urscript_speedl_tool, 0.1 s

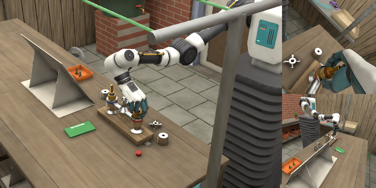R 2 828 1246, 1 100 0, 74 -1 -67, 33, tips 15 23 124, 24 71 125, 6 70 126, -10 40 66, -22 39 59. Base. Camera 949, 1 51 86, 100 -2 0

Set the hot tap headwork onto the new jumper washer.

speedl(in_tool([0.000, 0.000, 0.000, 0.00, 0.00, 0.00]), a=5)
rq_move(210)
set_thumb([0.002, 0.025, -0.009])
set_index([0.000, 0.013, 0.000])
set_middle([-0.001, -0.029, -0.008])
set_ring([0.000, 0.000, 0.000])
set_little([0.000, 0.000, 0.000])
set_base([0.000, 0.000, 0.00])
